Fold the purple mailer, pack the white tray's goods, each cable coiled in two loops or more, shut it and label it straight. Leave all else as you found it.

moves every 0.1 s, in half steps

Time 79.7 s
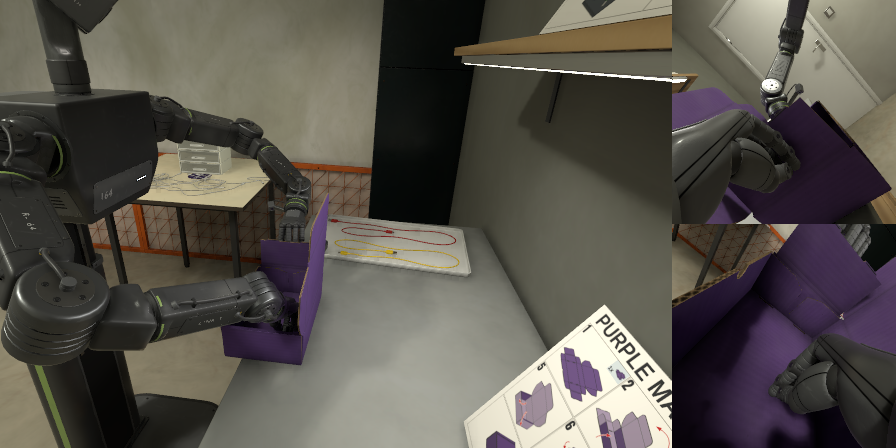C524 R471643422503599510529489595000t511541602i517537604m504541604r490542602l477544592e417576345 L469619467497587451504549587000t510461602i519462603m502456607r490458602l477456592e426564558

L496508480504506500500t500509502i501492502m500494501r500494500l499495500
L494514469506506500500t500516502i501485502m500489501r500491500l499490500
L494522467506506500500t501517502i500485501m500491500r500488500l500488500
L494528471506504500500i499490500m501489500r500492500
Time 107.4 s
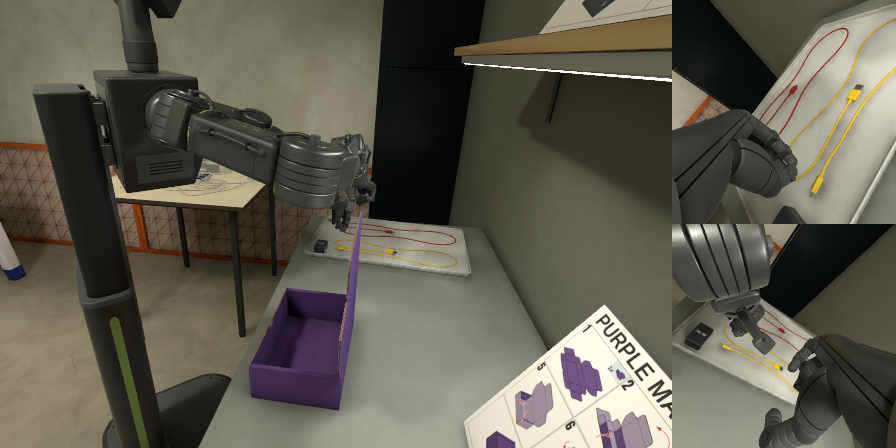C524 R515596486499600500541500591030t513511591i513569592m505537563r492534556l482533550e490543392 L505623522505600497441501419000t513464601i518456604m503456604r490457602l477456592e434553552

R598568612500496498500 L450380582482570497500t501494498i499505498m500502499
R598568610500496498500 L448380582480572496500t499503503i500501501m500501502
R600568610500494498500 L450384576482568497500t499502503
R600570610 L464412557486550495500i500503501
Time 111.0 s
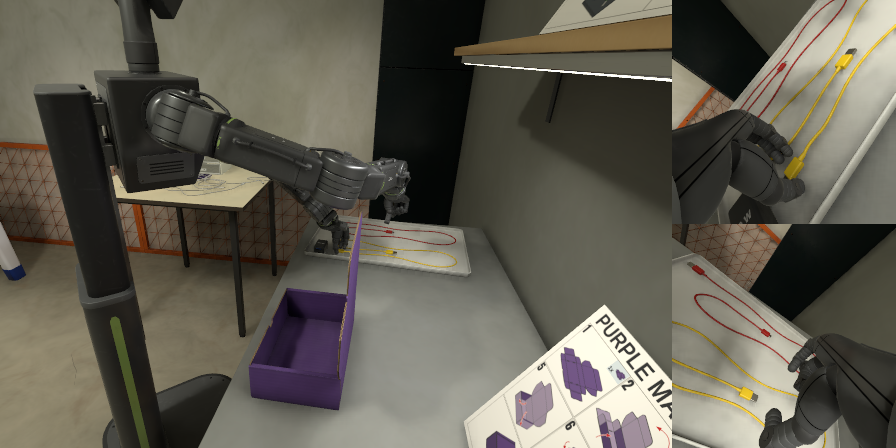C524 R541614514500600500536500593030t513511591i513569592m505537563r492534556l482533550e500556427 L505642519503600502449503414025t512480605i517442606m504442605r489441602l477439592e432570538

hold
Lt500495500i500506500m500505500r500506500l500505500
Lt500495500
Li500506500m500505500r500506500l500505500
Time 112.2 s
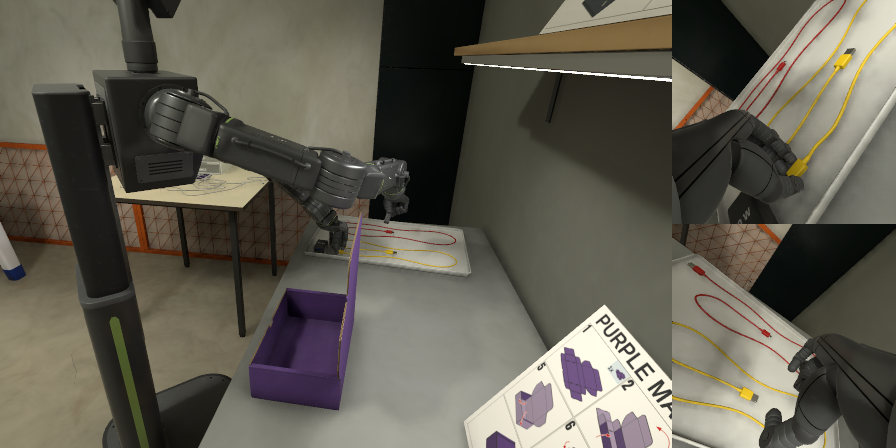C524 R541614514500600500536500593030t513511591i513569592m505537563r492534556l482533550e500556427 L504642519503600501449503414010t512477605i518453606m504455605r489459602l477457592e431571538

Lt502479494i499510497m500502498
L498508506
Lm500504498
Lt502483495
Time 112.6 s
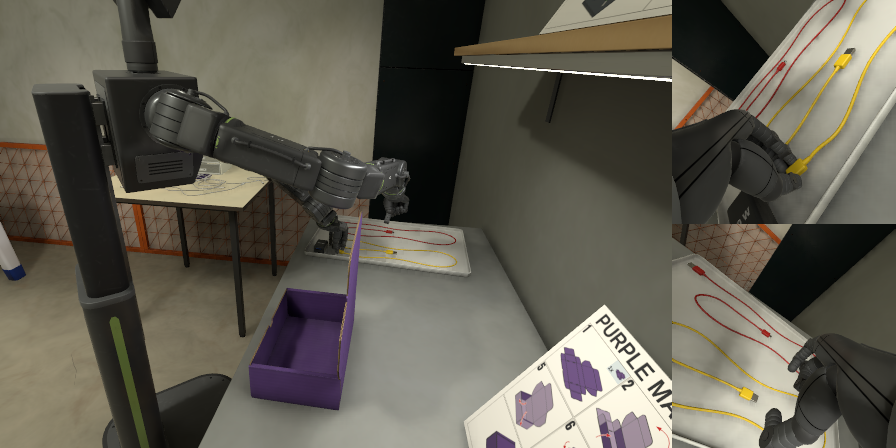C524 R541614514500600500536500593030t513511591i513569592m505537563r492534556l482533550e500556427 L504642519503600501449503414008t512475605i517453606m503454605r489460602l477458592e431571538

Li500510496
hold
hold
hold
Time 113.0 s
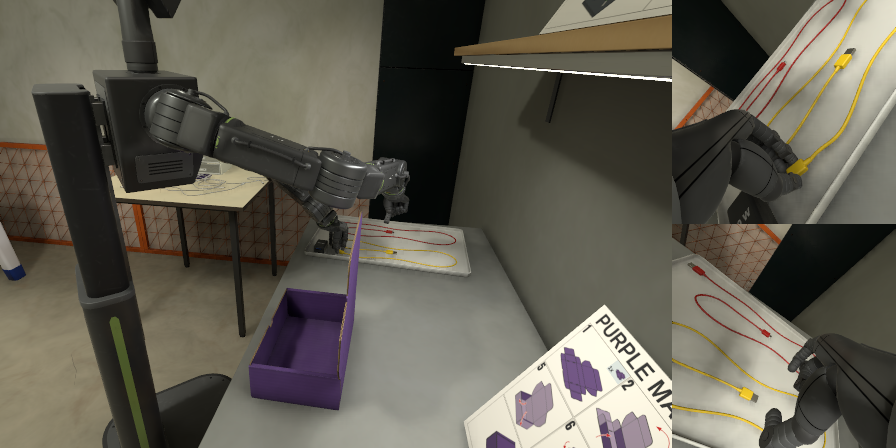C524 R541614514500600500536500593030t513511591i513569592m505537563r492534556l482533550e500556427 L504642519503600501449503414008t512475605i518454606m503454605r489460602l477458592e431571538

hold
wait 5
L498494504
L498478504e507484511
L498456502e521454520
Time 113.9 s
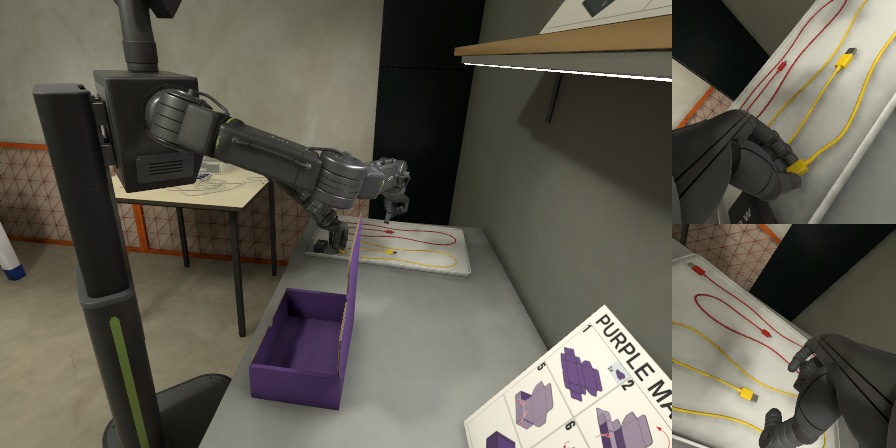C524 R541614514500600500536500593030t513511591i513569592m505537563r492534556l482533550e500556427 L505641520503600502449503414007t511474605i519454606m503454605r489460602l477458592e431571538

L498436502t504486496e528426526
L494424504500502500500t504488497i498509497e530412532
L491416509498506500500t504486496i498509496e521412544
L484414525494518500500t503484495i499511496e498428574
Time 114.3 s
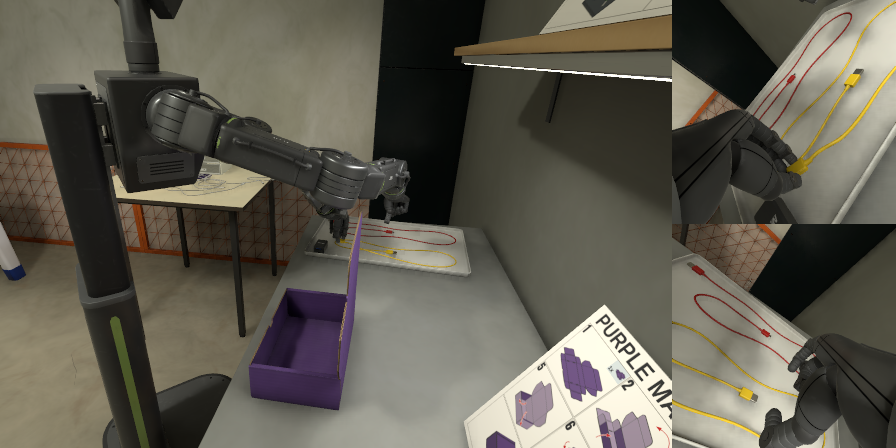C524 R541614514500600500536500593030t513511591i513569592m505537563r492534556l482533550e500556427 L504631520504600502448504415007t512474605i517453606m503454605r489460602l477458592e436559544

L481412541490532499500e480426599
R496498502 L474410552486542497500e465418614
L470408558486550497500t503484495i498512495e449414620
L467408560484554497500e433426619
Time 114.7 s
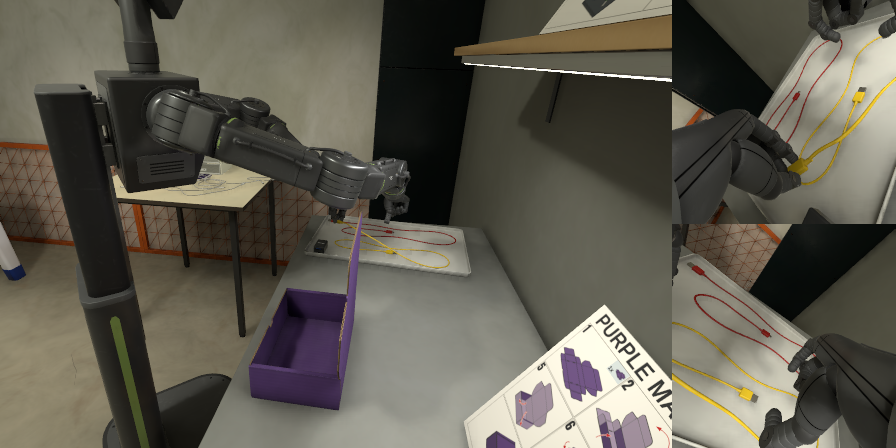C524 R541614514500600500536500593030t513511591i513569592m505537563r492534556l482533550e500556427 L502617527505600495432500426006t512473605i519453606m503455604r489460602l477458592e431546561

L467408562484556499500e421442612
L469408562482556497500
L471412560484552497500
L479434545488538497500
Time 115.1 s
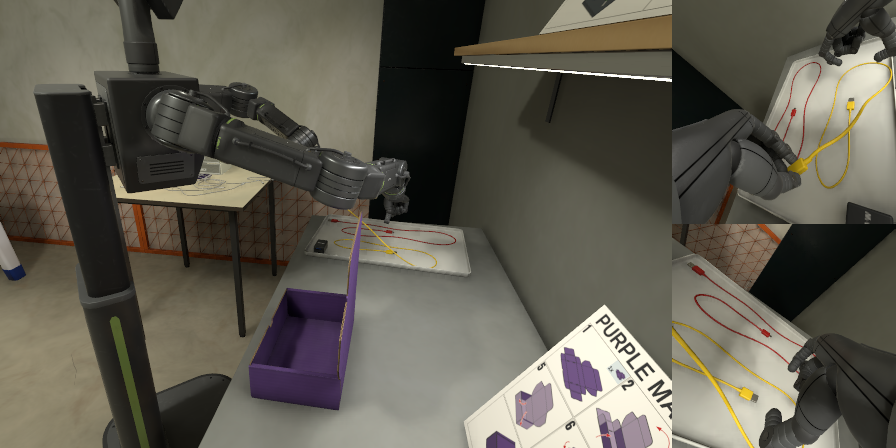C524 R541614514500600500536500593030t513511591i513569592m505537563r492534556l482533550e500556427 L497604536503599485414495450006t512473605i518453606m503455604r489460602l477458592e419537578

L486460525
L493482510496510498500
hold
hold
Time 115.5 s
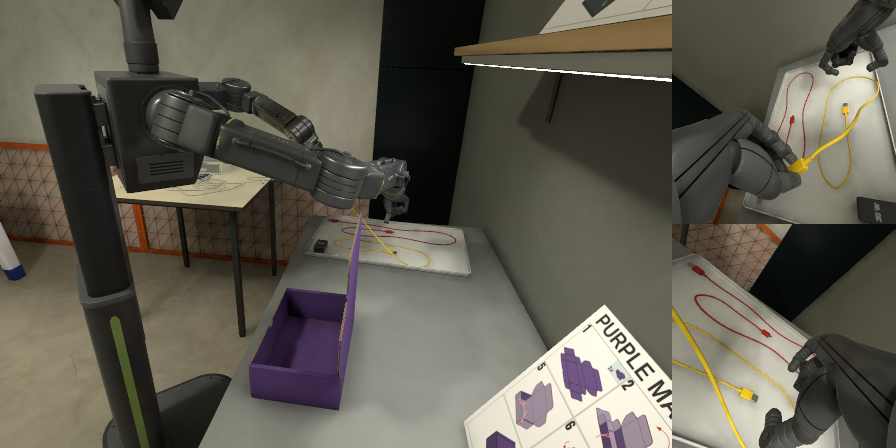C524 R541614514500600500536500593030t513511591i513569592m505537563r492534556l482533550e500556427 L496599539503598482409495458006t512473605i518453606m503455604r489460602l477458592e414535582

hold
R471530490500518500500i500499500
R447564482500536500500
R447588480500536500500 Lt504485495i499513494m501502499
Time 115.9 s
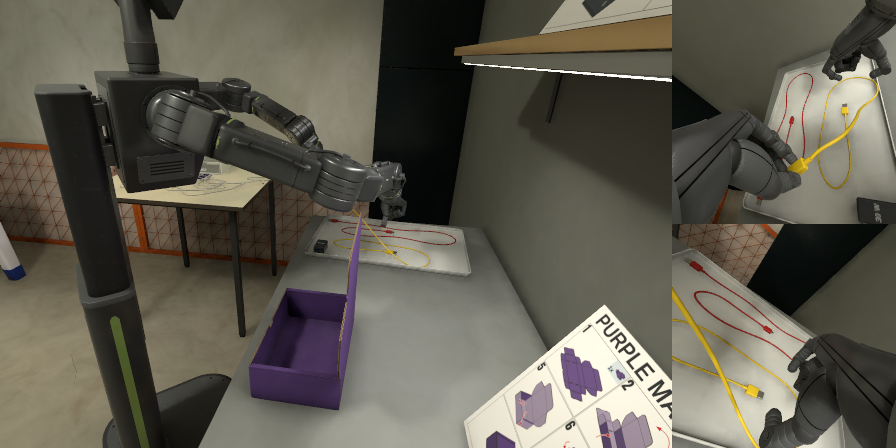C524 R538618513500600499543501590030t513511591i513568592m505537563r492534556l482533550e499558425 L496599539503598482409495459006t512473605i518453606m503455604r489460602l477458592e414535582

R461596487502524500500
R480598494
R492596501t500502500i500497500
R509576513500494500500t500505500i500495500
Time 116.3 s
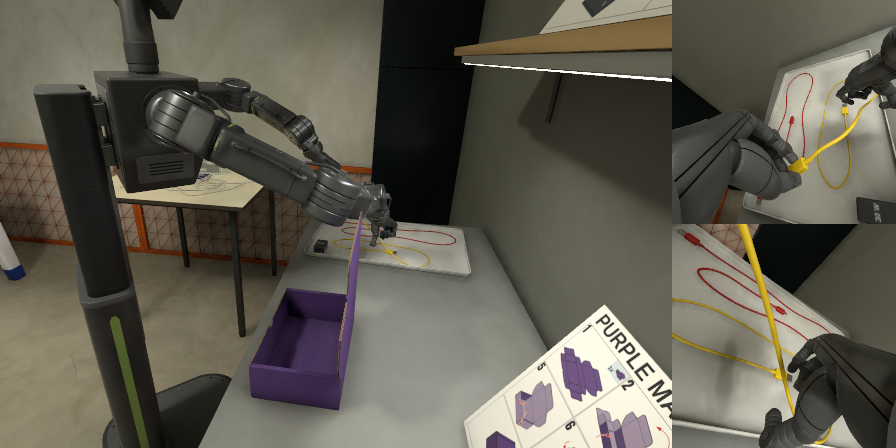C524 R534633511500600500553500585029t513511591i513567592m505537563r492534556l482533550e496565425 L496599539503598482409495459006t512473605i519453606m504455604r489460602l477458592e414535582

R526554526500486498500t500505500i500495500
R539534535500482498500i501495500
R545524540500480498500t501503500i501496500
R543520539500480498500
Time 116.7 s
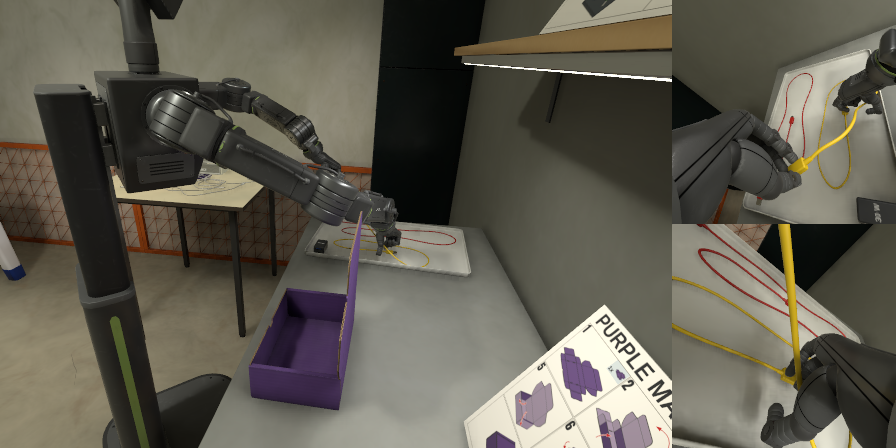C524 R539641516499600500545501589020t513516591i514561592m505537563r492534556l482533550e495568435 L496599539503598482409495459006t512473605i519453606m504455604r489460602l477458592e414535582

R537520535500482498500
R524520524t500502500
R511520513500492498500t500502500i500497500
R502514504t500503500i500495500
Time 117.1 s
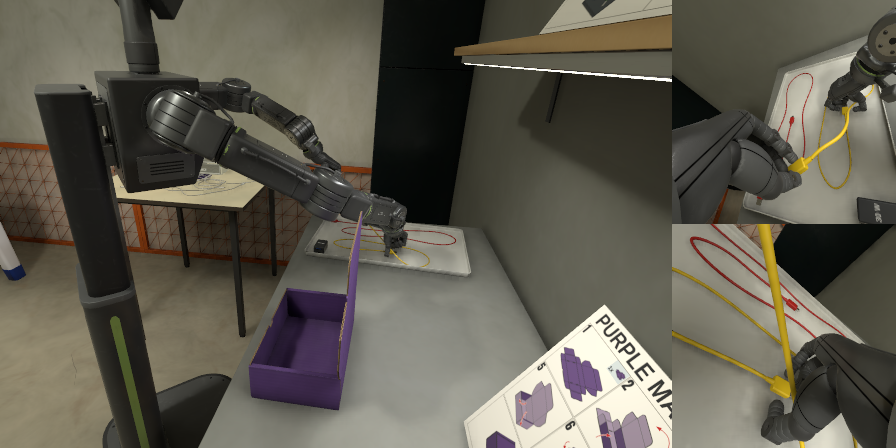C524 R544645521500600500538500593017t514519591i514559592m505537563r492534556l482533550e493571446 L496599539503598482409495459006t512473605i519453606m504455604r489460602l477458592e414535582

Rt500504500i500495500 Lt504485495i497514494m500502500
Rt500504500i500495500
Ri500495500
Rt500503500i500495500 Lt501484495i501510497m500502499r500498500
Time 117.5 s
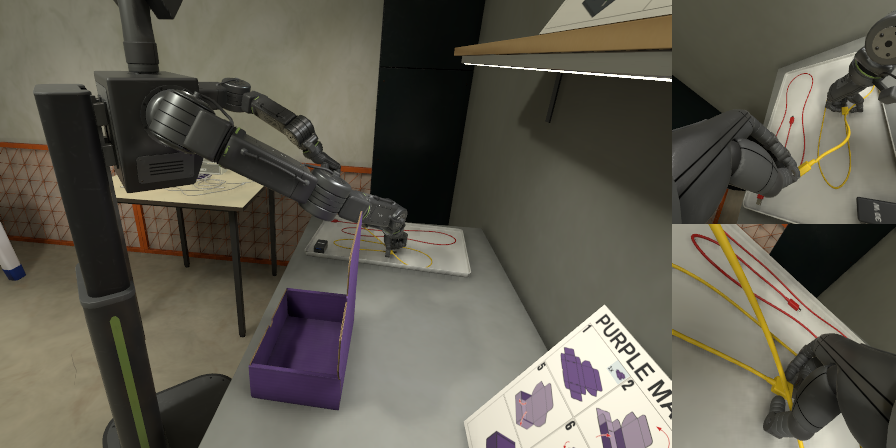C524 R544645521500600500537500593010t514523591i515553591m505537563r492534556l482533550e493571448 L496599539503598482409495459000t515467603i516459603m504457604r489460602l477458592e414535582

Rt500503500i500495501 Ll500499500
Rt500503500i500496501 Lt498502501i502498501m499500501
Rt500500499i500499500 Lt499500502i501501501m499501502l500499500
Rt501503498i501496498m500500498r500500499l500500499
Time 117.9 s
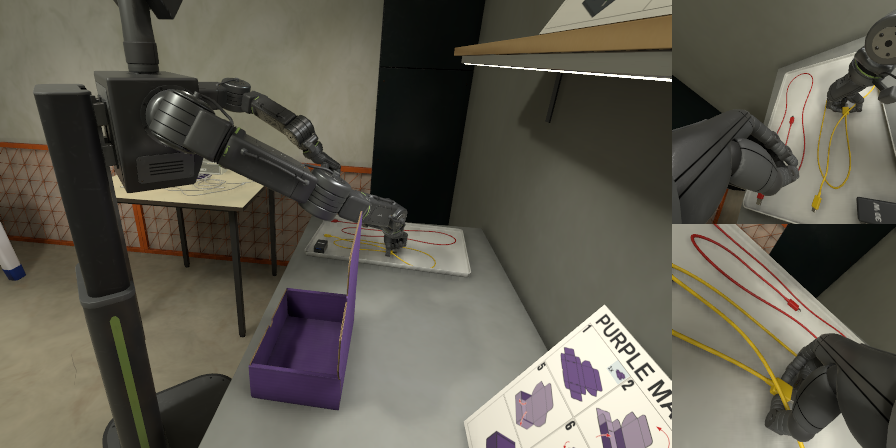C524 R544645521500600500537500593007t514524591i515551592m505537563r492534556l482533550e493571448 L496599539503598482409495459000t513467604i518456605m503457605r489458602l477457592e414535582

Rt501506497i501494497m500500497r500500497l501500498 Lt500497500i500502500m500501500
Lt500495498i499504498m500502499
Rm500500497l501500498 Lt501489496i499507497m501503498
Rr500500498l500500498 Lt501490497
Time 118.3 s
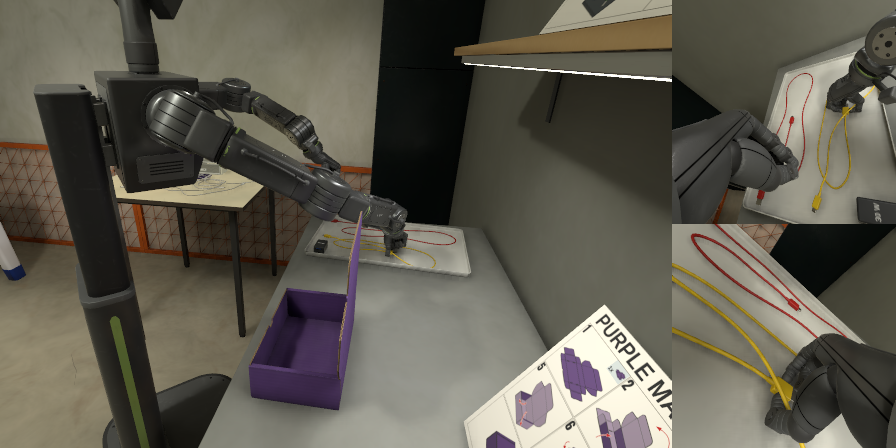C524 R544646521500600500537500593006t515525590i515550591m505537559r492534553l483533548e493571448 L496599539503598482409495459000t512465604i518458605m503459605r489458602l477456592e414535582

Ri501494498m500500497r500500498l500500498 Lt501496499i500503499m500501500
R496498500500500500500r500500498l500500498
hold
Rm500500498r500500498l500500498
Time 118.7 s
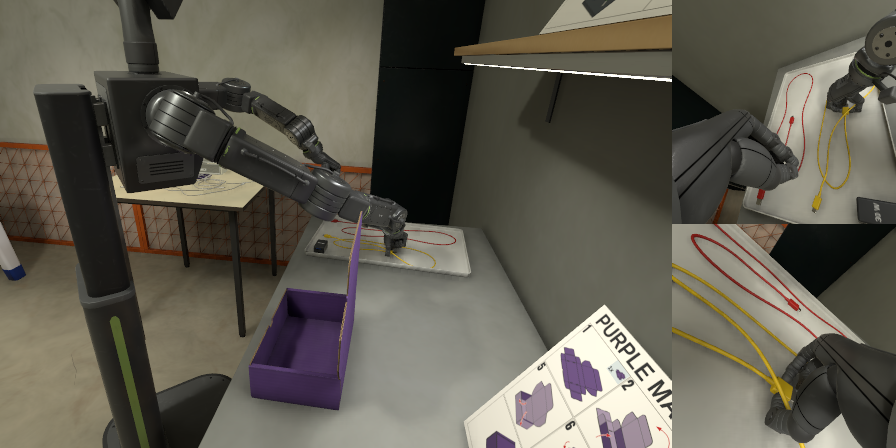C524 R544645521500600500537500593006t515525590i515550591m505537556r492533551l482533546e493571448 L496599539503598482409495459000t513465604i518457606m503459605r489458602l477456592e414535582

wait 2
Rt500506498i501493497m500500498r500501498l500501499 Lt500498499i499501500
Lt500508502i501489503m501505493r501503497
Lt500523503i500474503m502510479r503511486l504507494
Lt499533501i497462499m502507465r503513468l508514479
